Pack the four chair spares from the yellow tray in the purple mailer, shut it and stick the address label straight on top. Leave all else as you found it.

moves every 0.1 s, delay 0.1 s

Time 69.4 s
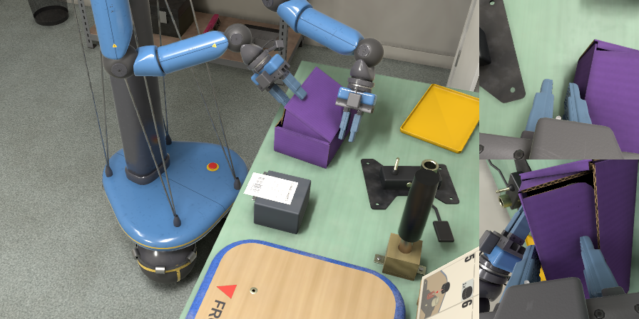C543 R538732556569562463446578530048e419710574 L569746533478582447409502542017e526685620

hold
R498504500503499505500
R496505501505499510500
R495505502506499512500
R494506502507499512500
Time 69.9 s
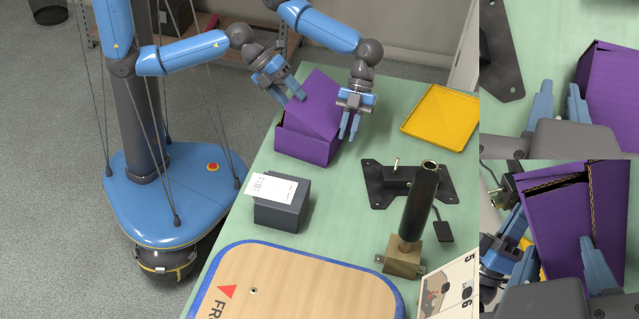C543 R537733557565568465440573532048e421710574 L569746533477582447409502542017e526685620

R494506502507500512500
R495505502506500511500
R496504501503500507500
R497503500
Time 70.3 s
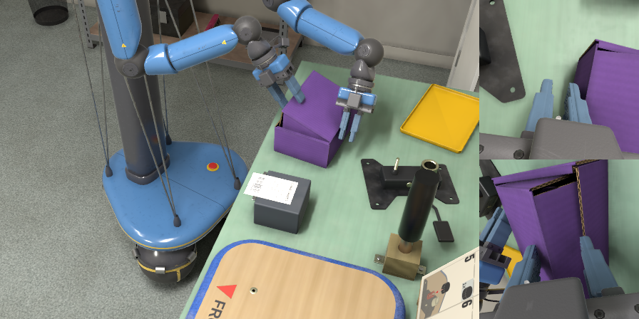C543 R535734558553580473429560538048e427710574 L569746533477582447409502542017e526685620

hold
hold
R495513501501500502500
R493523502501500503500
R493525502
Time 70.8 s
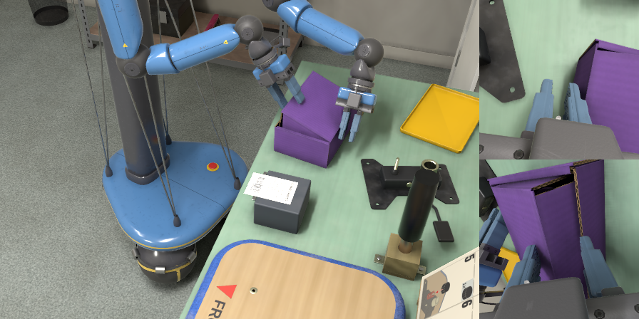C543 R535736558552581473428558538048e427710574 L569746533477582447409502542017e526685620

R495523501
R496519500501501501500
R497515500
R497509500
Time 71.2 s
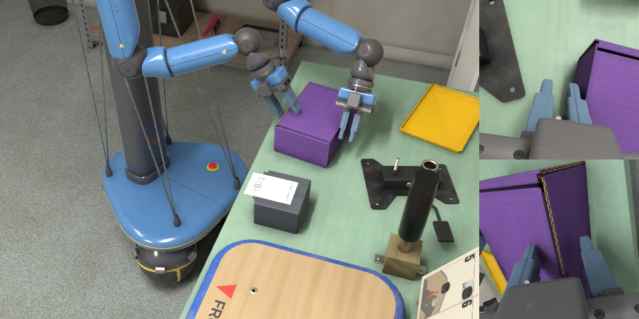C543 R533745558551582474428557538048e425710574 L569746533477582447409502542018e526685620

hold
hold
R490497500500500502500 L504490498
R482488497500500500500 L508480498500499501500
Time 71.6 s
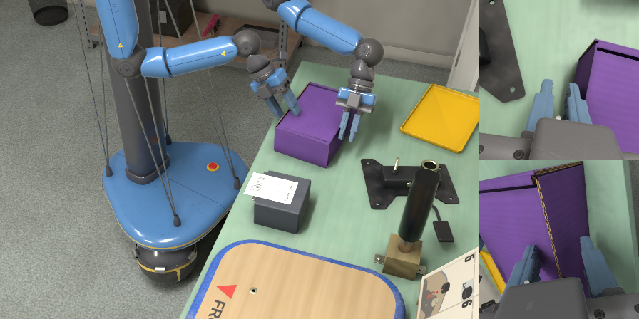C543 R533745558552581474428558538049e424710574 L569746533477582447409502542017e526685620

R478484482498498495500 L508473507500496500500
R474487466496497491500 L504472521500492500500
R473489458495497489500 L501476535500488501500
R474490456495497488500 L499480543501485501500
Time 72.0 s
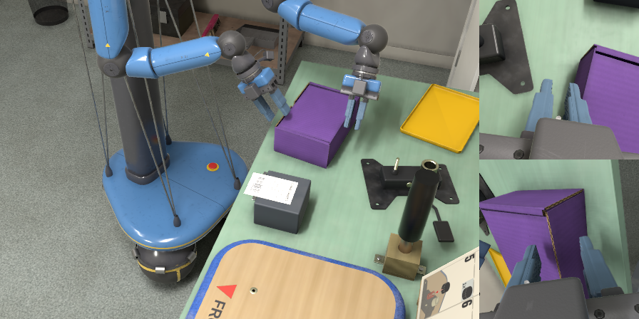C543 R524740551557577473431563535047e412709575 L572736537480582446407501536018e525688623

R475491455495497488500 L498482546501485501500
R475493455495497489500 L498483546500485501500
R476496454495497490500 L498484545500485501500
R477498453495497490500 L497485541500486501500
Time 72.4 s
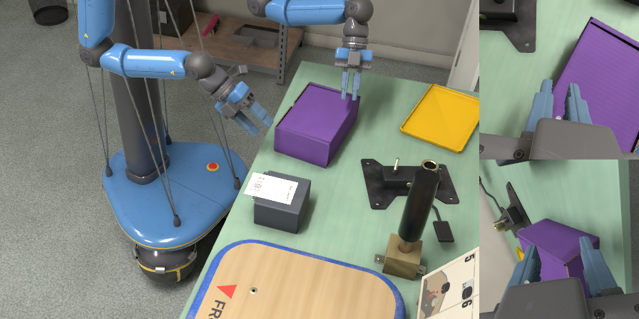C543 R513737531571564471442577527047e401707585 L571727556492582443401500514018e515699637

R478501452495498491500 L498488533501489501500
R479504452496498491500 L499492524501493501500
R480506453496498492500 L500496512500496500500
R482506455496498493500 L500499503
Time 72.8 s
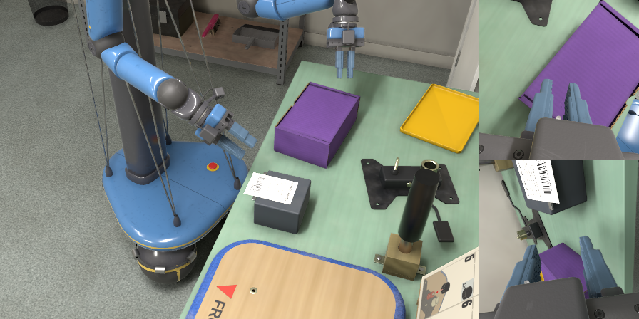C543 R503737510581551471453586519047e408707592 L570722571501582443400499497018e508704646

R485504464497499495500
R489503475498499496500
R495501488
R499500497
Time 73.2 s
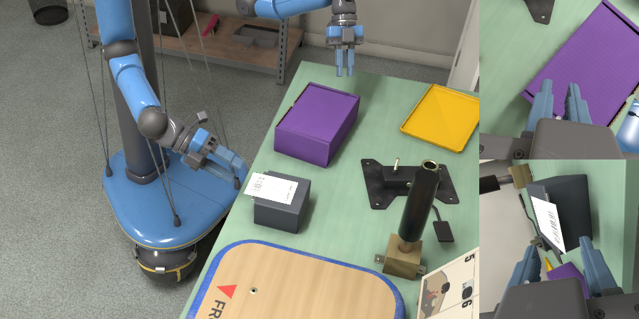C543 R496739493586542471461591514047e417709585 L570722572502582443400500496018e507704646

hold
hold
hold
hold
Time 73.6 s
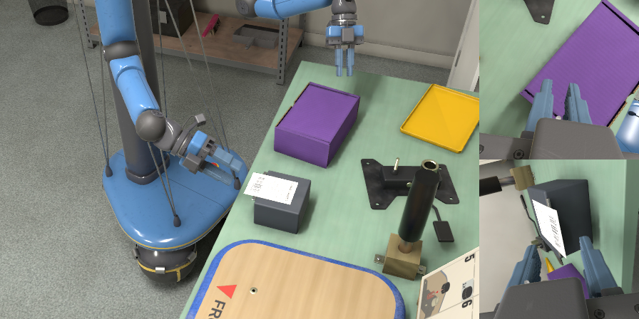C543 R496739493586542471460591514047e417709585 L570722572502582443400500496018e507704646

L500499500
L500499499
hold
hold
hold
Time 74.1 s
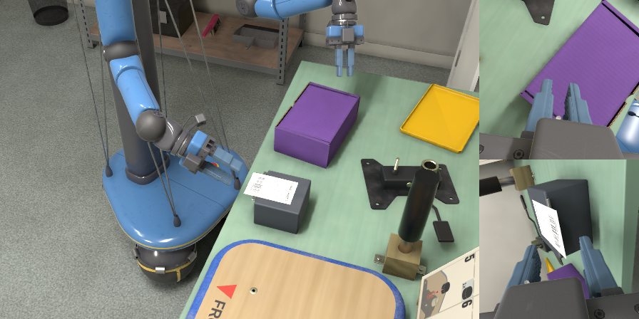C543 R496739493586542471460591514047e417709585 L570722571502582443400500496018e508704646

R507503498498500497500
R515506495497501494500
R518506494498500495500
R518504494499500497500
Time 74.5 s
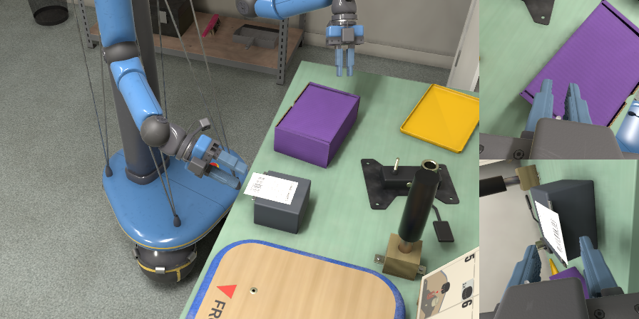C543 R500741492588537469466593512047e417709583 L570721571502582443400500496018e508704646

R516502495499500498500
R513500496
R507499498
hold
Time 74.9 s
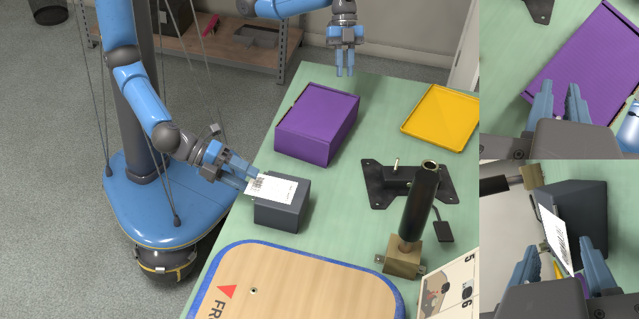C543 R507742490589534469468594511047e419710578 L570722571502582443400500496018e508704646

R500500500
R500500500500500500460 L500499501500500500489
R500500500500500500460
R500500500500500500460 L500500500
hold
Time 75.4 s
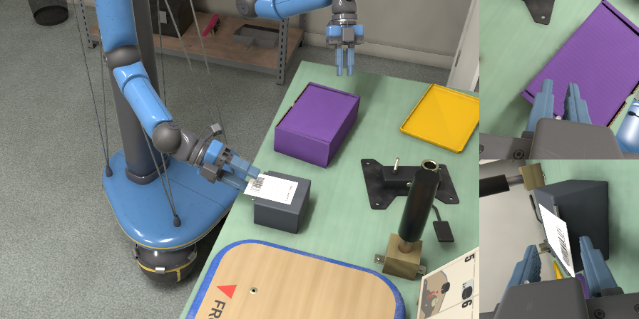C543 R507742490589534469468594511047e419710578 L570721572502582443400500496010e508704646

R500500500500500500468
hold
hold
hold
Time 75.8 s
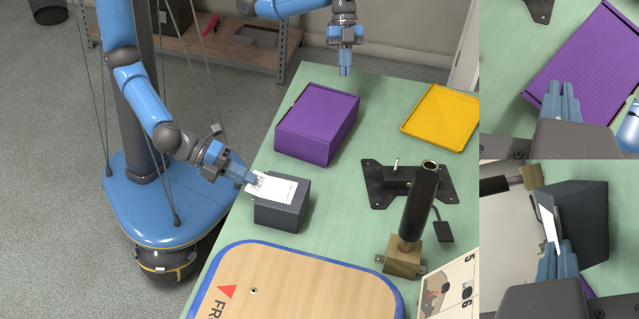C543 R507742490589534469468594511005e419710578 L570722571502582443400500496003e508704646

hold
hold
hold
hold
R500491500
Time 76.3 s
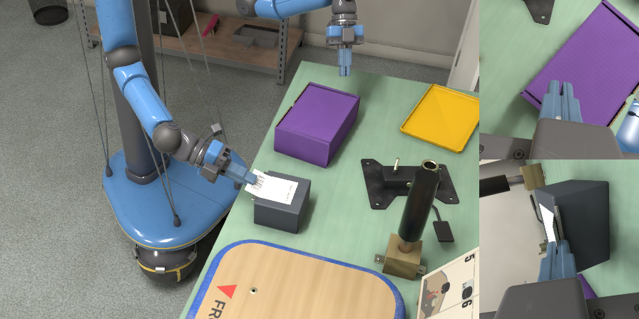C543 R507742490589534469468594511000e419710578 L570722571502582443400500496003e508704646

R501481501
R502475503
R504473507
R508468516
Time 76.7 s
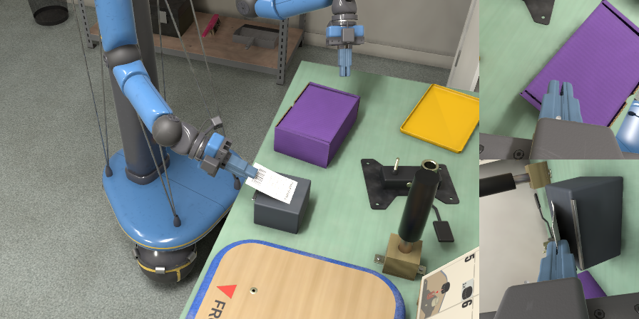C543 R508735490589534469468594511000e418710579 L570722571502582443400500496003e508704646

R512467526500501499500
R517477536500503499500
R521490543499504499500
R522497546499504499500
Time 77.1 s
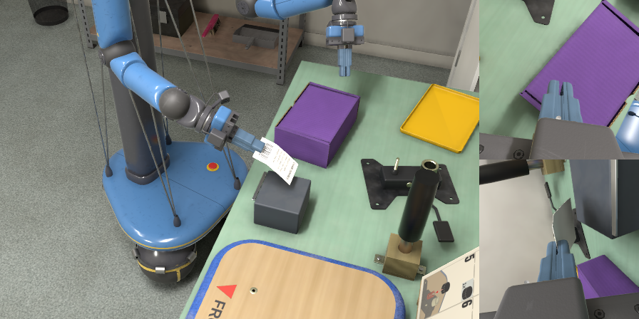C543 R513723501588534467468594512000e413709584 L570722571502582443400500496003e508704646

R521500545500504498500
R519500540500504498500
R517501536500503499500
R516500534500503499500
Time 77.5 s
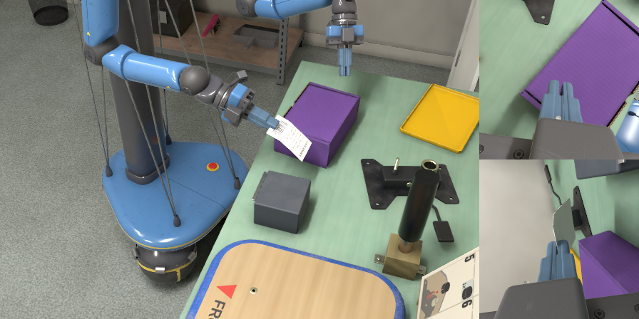C543 R522722520586532461471595513000e403707585 L570721572502582443400500496003e508704646

R517501535499503499500
R517501535499503498500
R519502538500503498500
R522503542499502498500
